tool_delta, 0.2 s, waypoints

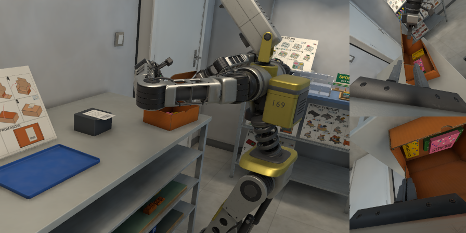R 124 390 1643, -56 72 41, -63 -4 -78, 2. L -16 320 1429, 36 41 84, 39 75 -53, 31. Base. Camera 540, 3 31 95, 100 -10 0

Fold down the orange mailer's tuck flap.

R500500501500500500498 L501495493510527483503 B500500500
